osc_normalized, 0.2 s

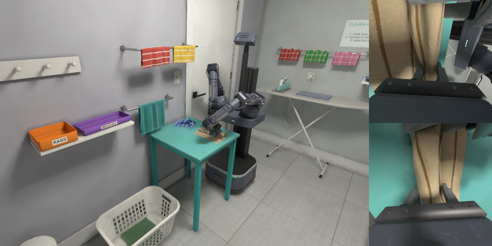R 440 -20 22, 21 0 -98, 98 -3 21, 59. L 436 98 32, -79 2 -62, -62 1 79, 29. Base. Camera 1764 925 796, -67 -62 -40, -68 73 1

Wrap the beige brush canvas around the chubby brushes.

[-0.001, -0.002, -0.002, 0.000, 0.000, 0.000, -0.04, 0.000, 0.000, 0.000, 0.000, 0.000, 0.000, 0.55, 0.000, 0.000, 0.000]
